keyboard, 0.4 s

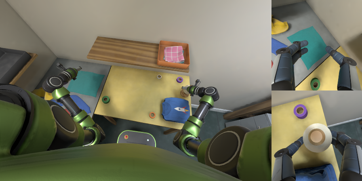R 452 782 412, 18 85 50, 94 0 -33, 64, tips 0 -39 145, 12 42 147, -12 41 147. L -440 599 453, -32 71 63, 77 -20 61, 47, tips 0 33 145, 12 -31 146, -12 -32 147. Base. Camera 869, 0 89 46, 100 0 0

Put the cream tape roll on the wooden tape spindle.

R> f6 x15
